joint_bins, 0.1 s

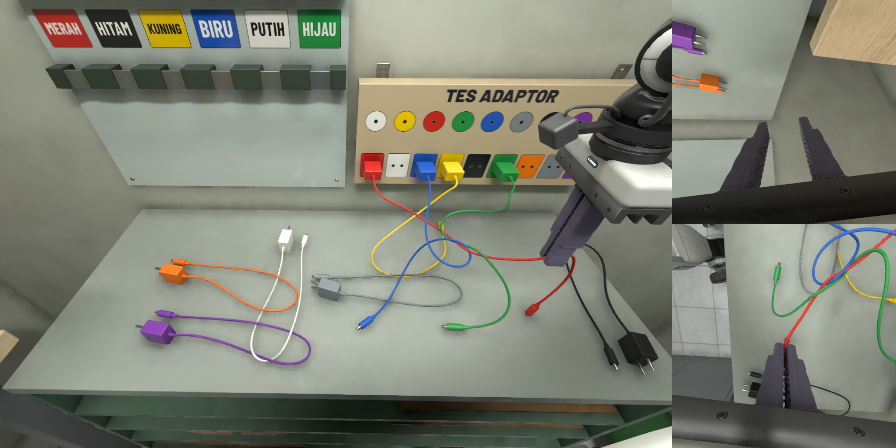R joints 1 117 2 122 -67 82 -38, 326 -401 185, -3 -6 -100, 93 -38 0, 3. L joints 83 90 -73 132 -116 67 -130, 484 370 214, 70 2 -71, -3 100 0, 40. Torso joints 377. Base. Head -16 43. Camera 149 -23 501, 70 -20 -68, -28 -96 0

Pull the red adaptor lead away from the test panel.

117 127 129 131 120 118 136 9 128 128 128 128 128 128 128 81 128 128 128 128 128 128
